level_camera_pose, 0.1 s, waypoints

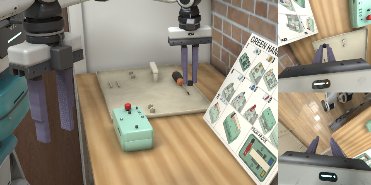R -163 339 712, 0 100 0, 57 0 82, 49. L 145 458 1298, 1 100 0, -100 1 -7, 16. Base. Camera 574, -1 36 93, 100 3 0
R459585428500600500557500582049 L536615574501600500400501493016 B500500500

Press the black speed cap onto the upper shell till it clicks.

R459585428501600500557500582049 L527614569500600500403500525000
